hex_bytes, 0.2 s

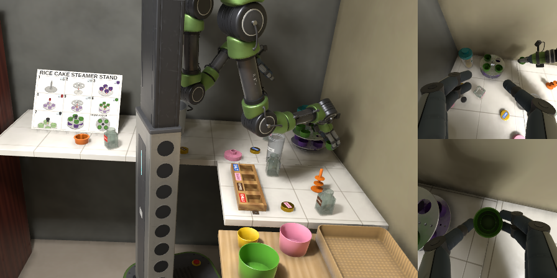R 609 694 1595, 51 84 17, 35 -2 -94, 41, tips 0 -29 145, 12 29 146, -12 29 146. L 329 461 1808, 76 64 7, 9 0 -100, 55, tips 0 37 145, 12 -35 147, -12 -35 147. Base. Camera 1708, 3 41 91, 100 -8 0

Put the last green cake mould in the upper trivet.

8F75768037CA7FF872CAD800800800800800800800800800800800800800800800907800800800800800800800800800800800800
